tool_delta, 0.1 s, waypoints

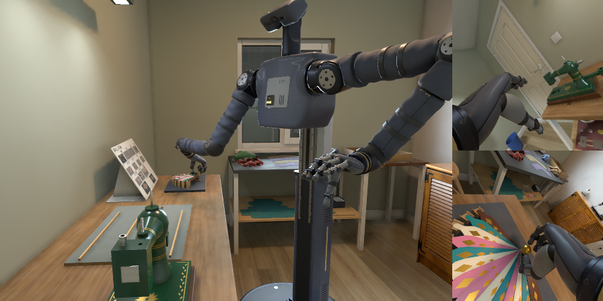R -167 406 1664, 0 100 0, 81 0 58, 15, tips 17 26 107, 18 68 108, 6 44 74, -10 40 66, -21 39 59. L 222 207 685, -60 70 -39, 58 72 39, 96, tips 15 12 123, 21 -106 124, 4 -106 125, -13 -107 122, -28 -104 102. Base. Camera 459, 0 16 99, 100 1 0

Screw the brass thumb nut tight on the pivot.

R500501500500500471499t501499499i500499500m501499499r500499499l501500499 L500500500 B500500500
